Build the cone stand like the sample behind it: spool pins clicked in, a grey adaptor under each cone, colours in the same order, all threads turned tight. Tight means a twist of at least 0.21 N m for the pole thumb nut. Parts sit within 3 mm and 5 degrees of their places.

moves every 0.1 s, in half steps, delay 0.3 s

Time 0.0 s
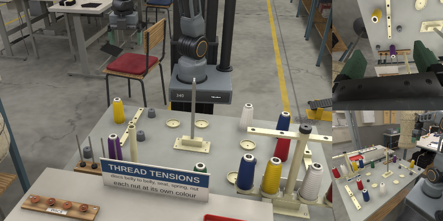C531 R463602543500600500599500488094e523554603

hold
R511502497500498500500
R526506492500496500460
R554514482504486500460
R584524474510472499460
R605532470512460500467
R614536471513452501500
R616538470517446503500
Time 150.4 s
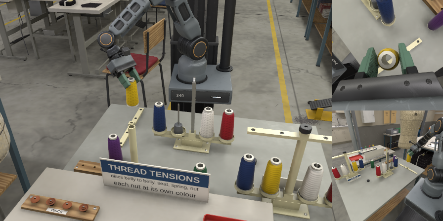C531 R473637530550573453431500427042e510558597

R589440440
R590444436498500499500
R588454435497500498500
R582468437496500495500
R565492447
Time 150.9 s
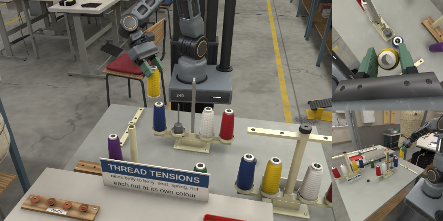C531 R496619515550573453431500427042e523555601

R545514461
R523526476498500499500
R508528491
R501518498
hold
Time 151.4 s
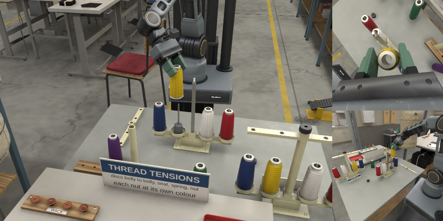C531 R514616501551571452431500427042e525555598

hold
hold
R497506501
R497514501
R498524499
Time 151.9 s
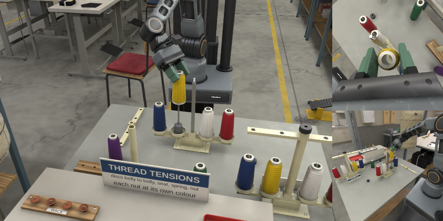C531 R515619501551571452432500427042e525555597

R500532500
R500548500
R500562500
R498574499
R499578502
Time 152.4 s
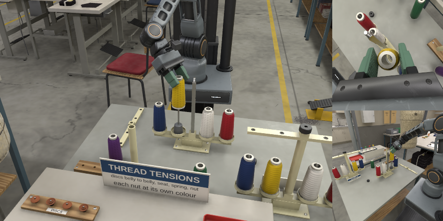C531 R514625501551571452432500427042e524556595

R499576502
R500568500
R500554500
R500536500
R499524502
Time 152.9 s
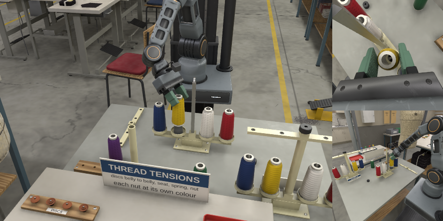C531 R514647501551571452432500427042e519560585

R500516500500500500510
R500508500
R500502500
hold
hold
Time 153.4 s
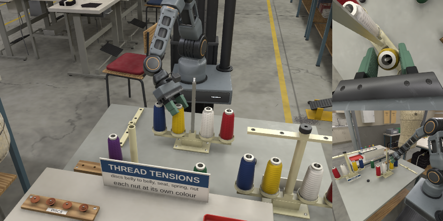C531 R514653501551571452432500427042e517561582

hold
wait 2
R492488507
R484476516
R474462525
R469454526500500500492
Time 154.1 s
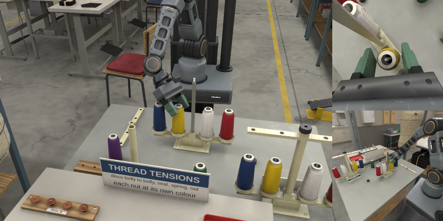C531 R514653501551571452432500427052e517561582

R463446509500502500500
R458440485500504500500
R450444451500508500500
R442450423500512500500
R439458405501514498500
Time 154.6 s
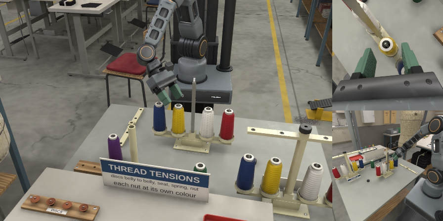C531 R506641505551571451431500428050e518558589

R439464398498516499500
R439470396498516499500
R439474396500516500500
R441484397499516502500
R447494403497514501500
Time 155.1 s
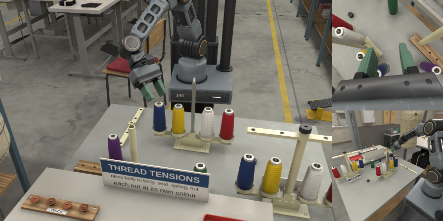C531 R490629483545571446423500436044e509567576

R456510420498512499500
R468526443498508499500
R481532468497506501500
R494530487
R499518497
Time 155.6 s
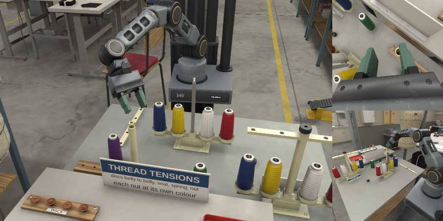C531 R477628459539571441416501446044e500584560

hold
hold
R500500500
R500502500
R500510500
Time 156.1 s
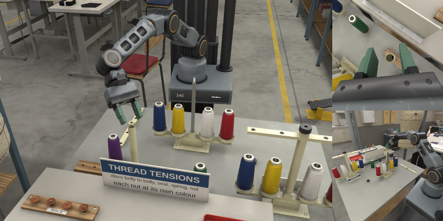C531 R475633456537570440415500447044e500586558

R500520500
R501536498
R501550498
R500554500
R499552502
R500536500
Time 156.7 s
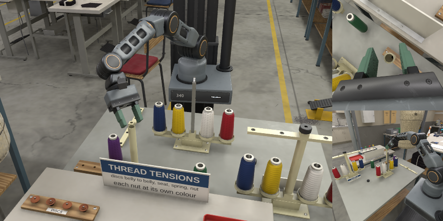C531 R475639456537570440415500447044e499588557

R500522500
R500510500
hold
R500500500
R500500500502500501474
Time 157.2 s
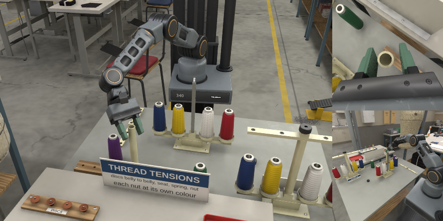C531 R475648456537570439415500447044e498590556

hold
hold
hold
hold
hold
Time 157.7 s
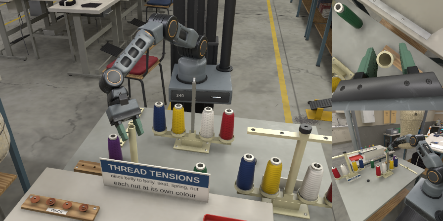C531 R475649456537571440415500447044e498590556

hold
hold
hold
R500500500500500500492
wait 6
R500480500
R502458501
R504432505
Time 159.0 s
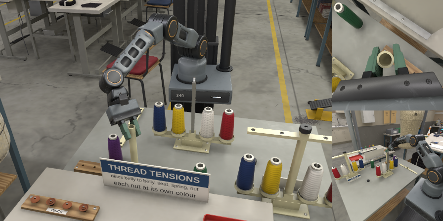C531 R475649456537571440415500447023e498590556

R511414509498498499500
R530398524500494500500
R550390538500492500500
R563390550500492500500
R568396555500490500500
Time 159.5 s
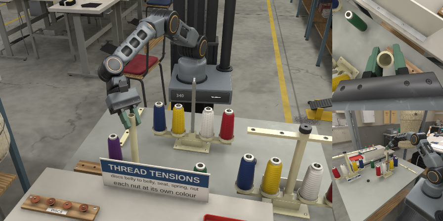C531 R477633457538571440415500447023e502582560

R573400558501488498500
R575402559501488498500
R575402562502488501500
R575404562502488501500
R578406561500488500500
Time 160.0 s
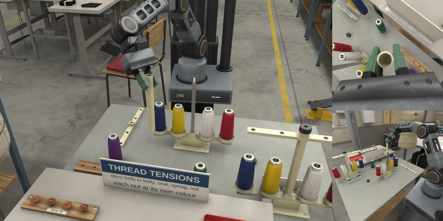C531 R494605471543570443420500439023e514565576

R580410562500488500500
R579414564501488498500
R574426561501488498500
R562452549500490500500
R548482537500492500500
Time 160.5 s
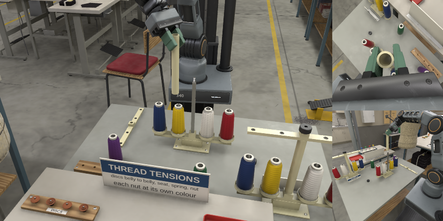C531 R515580488548571448427499432023e524556592

R526510519
R509524508
R502520501
hold
hold
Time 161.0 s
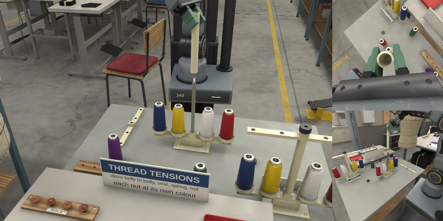C531 R528573498551571452432500427023e529554601

hold
R498508499
R498518499
R500526500
R500530500
R500534500
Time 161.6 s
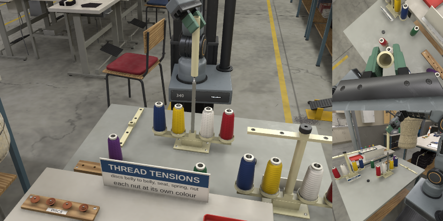C531 R528576498552571452432500427023e529554601

R500544500
R499562502
R499582502
R500594500
R500598500
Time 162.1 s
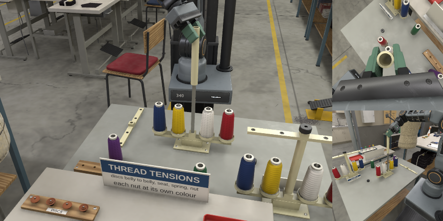C531 R528586498552571452432500427023e529554602

R500600500
R500602500
R498600499
R499594502
R499580502
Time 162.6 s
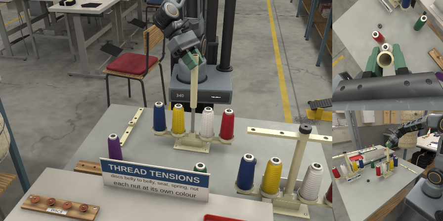C531 R528612498551571452432500427023e528554599

R499562502
R500540500
R500522500500500500513
R500510500
hold
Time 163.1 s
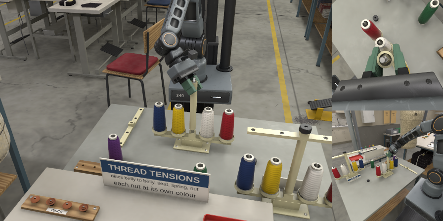C531 R528632498551571452432500427023e526556593

hold
hold
hold
hold
hold
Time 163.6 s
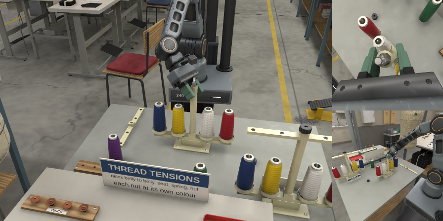C531 R528636498551571452432500427036e525557591

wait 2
R491488508
R481474517
R473460526
R467454530500496500504
R460464537502482501500
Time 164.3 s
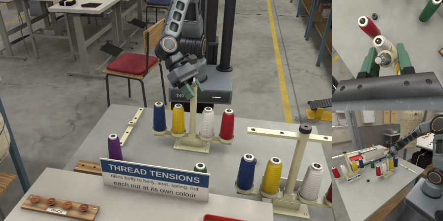C531 R526634499551571452432500427036e525556594

R453486542502466501500
R439520550502442504500
R425548559502420504500
R416568562502408504500
R411580562502402504500
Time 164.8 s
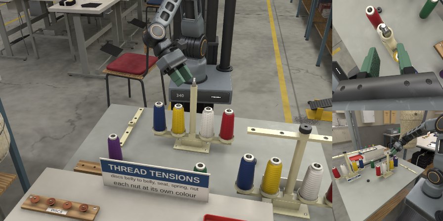C531 R517626507557571459441500419036e524555597

R411586560501400503500
R408588556501400503500
R408590551500400500500
R407592546501402498500
R407596541504406498500
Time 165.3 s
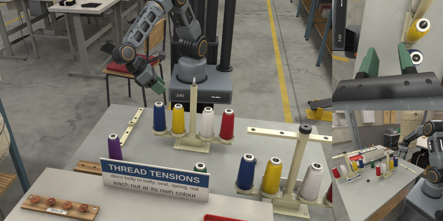C531 R495643523566574513519499402040e507566578

R413594535505410499500
R431592525505426499500
R450582515505448499500
R472564509503470499500
R489544503500486500500
